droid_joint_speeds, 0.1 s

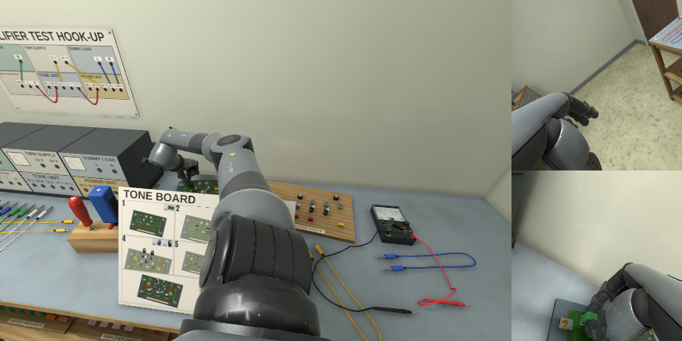R joints 24 81 -36 45 -128 66 -97, 425 -783 37, -2 -6 -100, -22 -97 7, 0, tips 17 36 123, 24 57 125, 6 45 65, -14 43 58. L joints 55 74 -21 121 72 -96 51, 556 242 384, 0 0 -100, -100 0 0, 96, tips 17 13 122, 29 -106 123, 6 -107 125, -18 -107 121. Torso joints 686. Base. Head -83 35. Camera 61 -87 608, 10 -81 -58, -99 -12 0

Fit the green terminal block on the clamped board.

[0.03, -0.06, -0.01, -0.07, -0.03, -0.02, -0.02, 1.00, 0.000, 0.000, 0.000, 0.000, 0.000, 0.000, 0.000, 0.000, 0.000, 0.000, 0.000, 0.000, 0.03, -0.02, -0.03, -0.02, -0.02, -0.01, 0.00, 0.00, 0.000, 0.000, 0.000, 0.000, 0.000, 0.000, 0.000, 0.000, 0.000, 0.000, 0.000, 0.000, 0.000, 0.000, 0.000, 0.00, 0.00, 0.00]
